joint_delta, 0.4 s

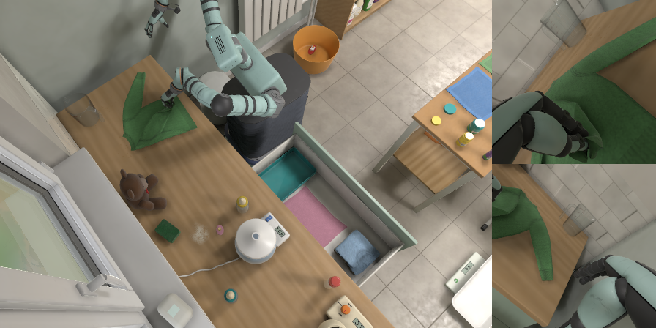R joints 92 139 -33 119 153 -97 52, 369 -384 475, 0 0 -100, 100 0 0, 81, tips 13 -10 103, 18 89 104, 3 90 105. L joints 148 31 -99 99 111 -80 118, 508 -102 315, 0 -1 -100, -99 11 0, 0, tips 12 -33 105, 18 -43 106, 2 -41 105. Torso joints 96. Base. Camera 732 912 1883, -20 -32 -93, -82 57 -1

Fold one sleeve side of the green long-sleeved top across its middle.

L518493463538510487600501t507460475i496527484m502512493 B500500500
